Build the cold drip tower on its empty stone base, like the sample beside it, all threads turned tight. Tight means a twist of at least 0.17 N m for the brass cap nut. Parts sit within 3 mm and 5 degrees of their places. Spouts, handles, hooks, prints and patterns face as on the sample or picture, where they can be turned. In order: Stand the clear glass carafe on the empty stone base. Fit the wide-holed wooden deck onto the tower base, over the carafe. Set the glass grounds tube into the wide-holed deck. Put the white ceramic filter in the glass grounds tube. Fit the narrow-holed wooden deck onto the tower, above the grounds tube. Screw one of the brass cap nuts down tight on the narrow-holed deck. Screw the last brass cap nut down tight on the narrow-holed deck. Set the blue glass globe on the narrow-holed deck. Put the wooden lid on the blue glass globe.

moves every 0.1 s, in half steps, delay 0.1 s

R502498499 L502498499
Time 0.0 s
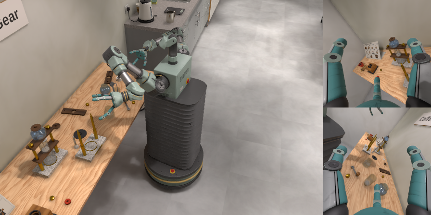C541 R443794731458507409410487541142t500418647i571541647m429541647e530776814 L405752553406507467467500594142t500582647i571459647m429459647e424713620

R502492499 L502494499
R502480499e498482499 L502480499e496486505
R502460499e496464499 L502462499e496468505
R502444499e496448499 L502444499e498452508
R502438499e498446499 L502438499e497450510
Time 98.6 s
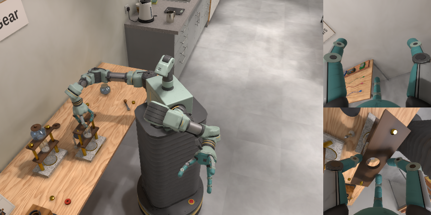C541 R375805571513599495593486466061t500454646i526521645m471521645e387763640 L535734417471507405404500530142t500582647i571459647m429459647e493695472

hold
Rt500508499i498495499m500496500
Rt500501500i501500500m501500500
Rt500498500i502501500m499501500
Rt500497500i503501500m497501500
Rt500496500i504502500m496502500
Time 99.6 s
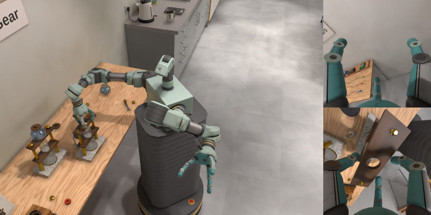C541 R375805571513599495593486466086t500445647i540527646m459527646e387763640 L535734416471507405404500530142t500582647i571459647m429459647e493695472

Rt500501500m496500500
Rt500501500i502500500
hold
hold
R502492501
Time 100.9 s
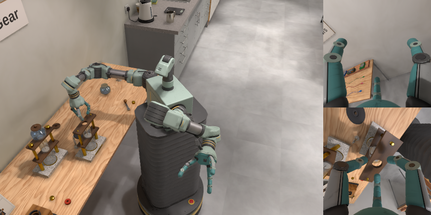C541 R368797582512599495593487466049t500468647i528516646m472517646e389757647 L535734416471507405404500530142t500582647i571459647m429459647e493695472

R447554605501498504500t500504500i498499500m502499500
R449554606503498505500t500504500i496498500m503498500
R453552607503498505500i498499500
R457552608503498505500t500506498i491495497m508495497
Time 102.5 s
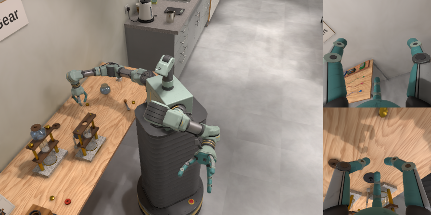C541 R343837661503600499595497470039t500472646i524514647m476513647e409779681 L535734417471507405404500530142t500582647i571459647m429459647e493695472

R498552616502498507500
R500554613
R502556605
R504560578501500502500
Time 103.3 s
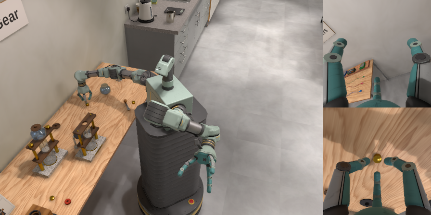C541 R342856688500600500596500471039t500472646i524514647m476513647e412785682 L535734417471507405404500530142t500582647i571459647m429459647e493695472

hold
hold
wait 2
R503496497
hold
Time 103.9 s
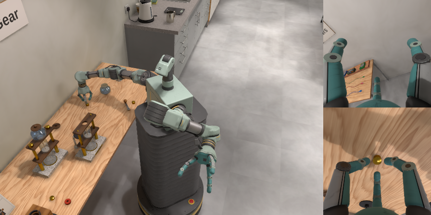C541 R342857688500600500596500471039t500472646i524514647m476513647e412786682 L535734417471507405404500530142t500582647i571459647m429459647e493695472

R503496497
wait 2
R502502499
R503510497
R503524497
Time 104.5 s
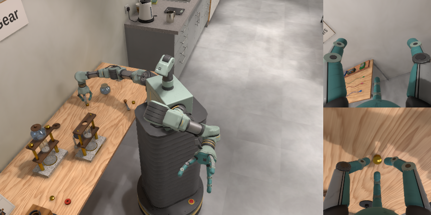C541 R342858688500600500596500471039t500472646i524514647m476513647e412786682 L535734417471507405404500530142t500582647i571459647m429459647e493695472

R503532497
R504534499
R504526499
R504518499
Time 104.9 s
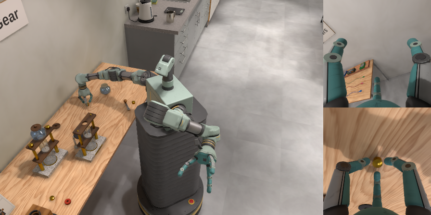C541 R342864687500600500596500471039t500472646i524514647m476513647e411789679 L535734417471507405404500530142t500582647i571459647m429459647e493695472

R502508499
hold
hold
R502496499
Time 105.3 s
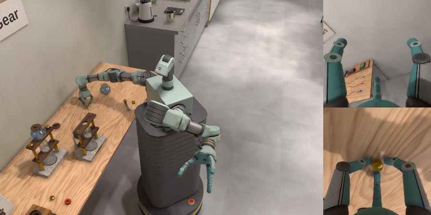C541 R342866688500600500596500471039t500472646i524514647m476513647e411790679 L535734417471507405404500530142t500582647i571459647m429459647e493695472

Rt500504500i495497500m505497500
hold
Rt500504500i495497500m505497500
Rt500504500i495497500m505497500
Rt500504500i495497500m505497500
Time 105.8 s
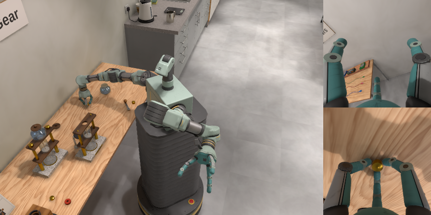C541 R342866687500600500596500471029t500477646i519511647m481511647e411790679 L535734417471507405404500530142t500582647i571459647m429459647e493695472

Rt500504501i495497500m505497500
Rt500504500i499500499m501500499
Rt500503498i494497497m506497497
Rt500507496i489494494m511494494
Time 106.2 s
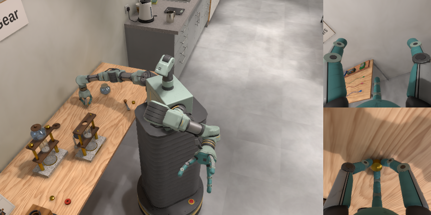C541 R342866687500600500596500471023t500480647i517510647m483510647e411790679 L535734417471507405404500530142t500582647i571459647m429459647e493695472

Rt500510495i485491492m516491492
Rm515492492
hold
Rm514492493
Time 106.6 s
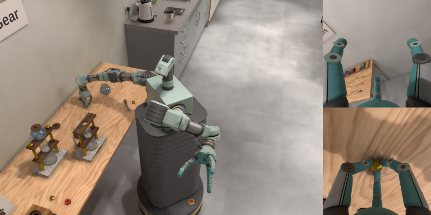C541 R342866687500600500596500471021t500481646i516509646m485509646e411790679 L535734417471507405404500530142t500582647i571459647m429459647e493695472

hold
hold
R502490499
R502484499
R501466496500498500500
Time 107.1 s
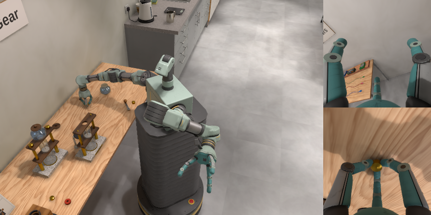C541 R342865687500600500596500471021t500480646i516509646m485509647e411790679 L535734417471507405404500530142t500582647i571459647m429459647e493695472

R500448492
R493424473500492500500
R486412448500486500500
R475416415500474500500
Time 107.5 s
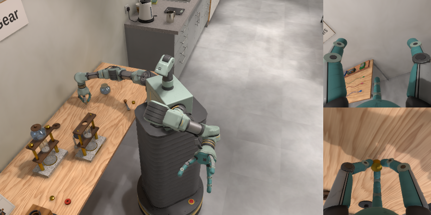C541 R341854684500600500597500475021t500480646i516509646m485509647e411785681 L535734417471507405404500530142t500582647i571459647m429459647e493695472

R470428393500466500500
R470440378500458500500
R472442377502454501500
R479444377502454501500
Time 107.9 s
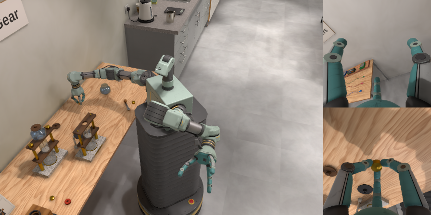C541 R335843664500600501600500498021t500480646i516509646m485509647e405784675 L535734417471507405404500530142t500582647i571459647m429459647e492695472

R483442376500454500500e460486444
R489440376500454500500
R496440375500452500500
R500440375500452500500i485494493m513492493
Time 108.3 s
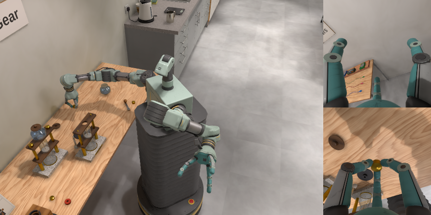C541 R333833642499600501596500527021t500480646i516509646m485509647e399781666 L535734417471507405404500530142t500582647i571459647m429459647e493695472

R506440376500452500500
R512438376500454500500
R518440378500454500500
R524440378500454500500
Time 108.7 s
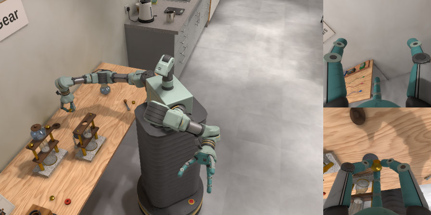C541 R334823620499600501585500553021t500480646i515509646m485508647e393778656 L535734417471507405404500530142t500582647i571459647m429459647e493695472

R529440381501454498500
R536438381501454498500
R540438382500454500500
R547440385500452500500
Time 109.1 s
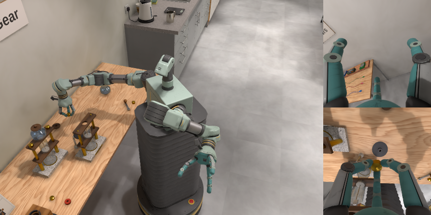C541 R339813598499600501566500575021t500480646i515509646m485508647e389773645 L535734417471507405404500530142t500582647i571459647m429459647e493695472

R552442388500452500500i487493493
R558442390501452498500e484450435
R562442391501454498500
R566442392500456500500
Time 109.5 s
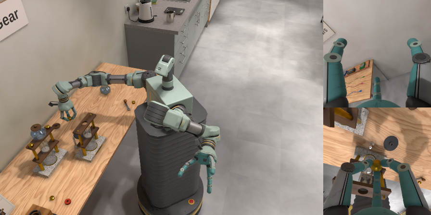C541 R349803578499600502541499591021t500480646i515509646m485508647e386765634 L535734417471507405404500530142t500582647i571459647m429459647e493695472

R571444396500458500500e494444429
R574446399500466500500e498446430
R574456405500474500500
R560488426500484500500
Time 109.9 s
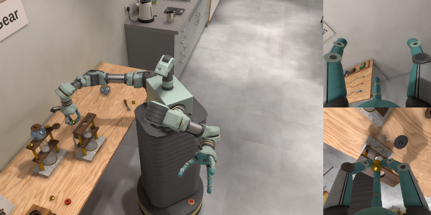C541 R362794560498600502520498598021t500480646i515509646m485508647e386755622 L535734416471507405404500530142t500582647i571459647m429459647e493694472

R542522452
R520536481
R507528496
R501512504
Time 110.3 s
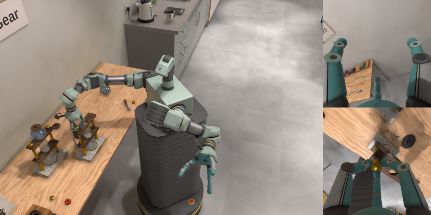C541 R367798553498600502516498599021t500480646i515509646m485508647e386757618 L535734416471508405404500530142t500582647i571459647m429459647e493694472

hold
hold
hold
hold
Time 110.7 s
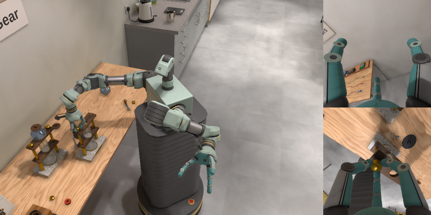C541 R367799553498600502516498599021t500480646i515509646m485508647e386759618 L535734416471507405404500530142t500582647i571459647m429459647e493694472

hold
hold
R501498504
R500498506
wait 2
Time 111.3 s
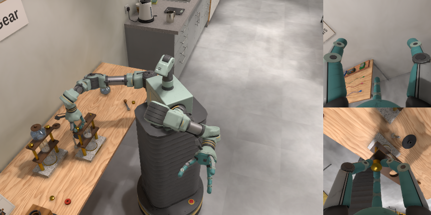C541 R367799554498600502516498599021t500480646i515509646m485508647e386759618 L535734416471507405404500530142t500582647i571459647m429459647e493694472

hold
R501498502
R501498502499500498500
R501502502497500497500
R501504504
R501508504
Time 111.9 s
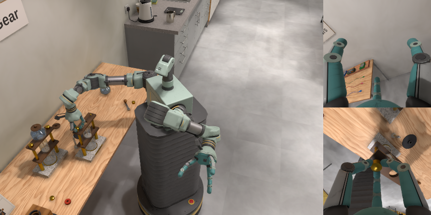C541 R367800554500600501516499599021t500480646i515509646m485508647e386760619 L535734416471507405404500530142t500582647i571459647m429459647e493694472

R501508502
R502508501
R502506499498500499500
R502504499
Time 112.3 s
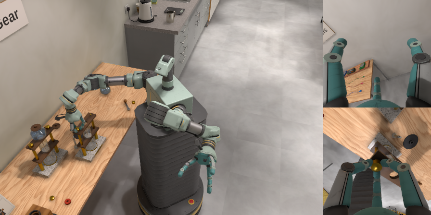C541 R366801554500600501516499599021t500480646i515509646m485508647e386762619 L535734416471507405404500530142t500582647i571459647m429459647e493694472

hold
hold
hold
R502500501500522500500i488492494
